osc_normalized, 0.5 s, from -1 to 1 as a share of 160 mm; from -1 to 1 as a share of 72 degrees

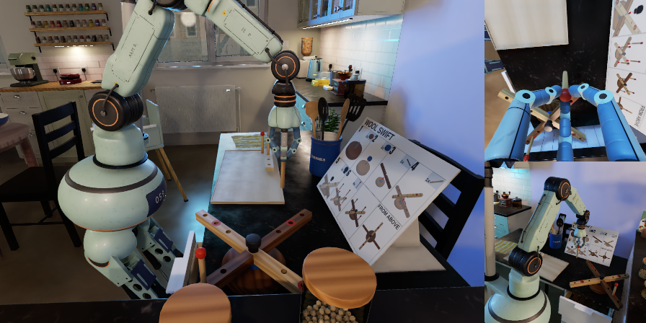R 482 -23 215, 0 1 -100, 87 -50 0, 13, tips 0 -14 146, 13 7 145, -13 7 146. Base. Camera 462 -783 527, -12 91 -40, 99 12 -3

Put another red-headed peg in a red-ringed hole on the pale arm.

[0.102, -0.756, 0.040, 0.000, 0.000, 0.000, 1.00, 0.000, 0.000, 0.006, 0.006, 0.000, 0.006, -0.006, 0.000, 0.011, 0.000, 0.000, 0.000]
